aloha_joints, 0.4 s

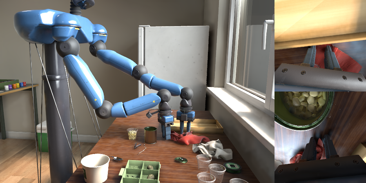R joints -12 22 87 1 -105 -16, 570 -105 768, 8 4 -100, -48 88 0, 25. L joints -21 60 17 0 -77 -84, 673 -11 764, 0 0 -100, 97 -26 0, 26. Torso joints 577. Base. Camera 619 -1282 1215, -17 97 -17, 98 17 0
[-0.364, 1.053, 0.292, 0.001, -1.344, -1.471, 0.28, -0.210, 0.391, 1.517, 0.025, -1.824, -0.285, 0.27, 0.577, 0.000, 0.000, 0.000]

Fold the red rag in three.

[-0.365, 1.049, 0.294, 0.001, -1.342, -1.470, 0.20, -0.212, 0.392, 1.514, 0.025, -1.823, -0.283, 0.20, 0.577, 0.000, 0.000, 0.000]
